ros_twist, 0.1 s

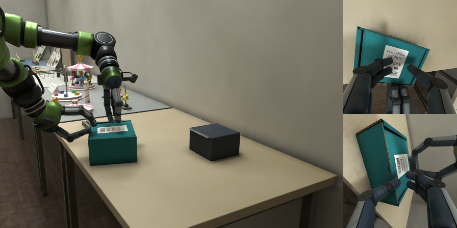R 355 50 94, 90 -17 -40, 37 -18 91, 11, tips 0 -7 139, 12 21 147, -12 21 146. L 438 44 120, 0 -21 -98, -11 -97 21, 30, tips 0 24 145, 12 -23 147, -12 -23 146. Base. Camera 101 -868 382, 49 83 -25, 86 -50 0

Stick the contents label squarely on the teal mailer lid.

right_twist: {linear: {x: 0.030, y: -0.009, z: 0.009}, angular: {x: 0.00, y: 0.00, z: 0.00}}
right_gripper: {position: 0.054}
right_thumb: {thumb_x: 0.000, thumb_y: -0.038, thumb_z: -0.006}
right_index: {index_x: 0.000, index_y: 0.000, index_z: 0.000}
right_middle: {middle_x: 0.000, middle_y: 0.000, middle_z: 0.000}
left_twist: {linear: {x: 0.000, y: 0.000, z: 0.000}, angular: {x: 0.00, y: 0.00, z: 0.00}}
left_gripper: {position: 0.029}
left_thumb: {thumb_x: 0.000, thumb_y: 0.000, thumb_z: 0.000}
left_index: {index_x: 0.000, index_y: 0.000, index_z: 0.000}
left_middle: {middle_x: 0.000, middle_y: 0.000, middle_z: 0.000}
cmd_vel: {linear: {x: 0.000, y: 0.000}, angular: {z: 0.00}}
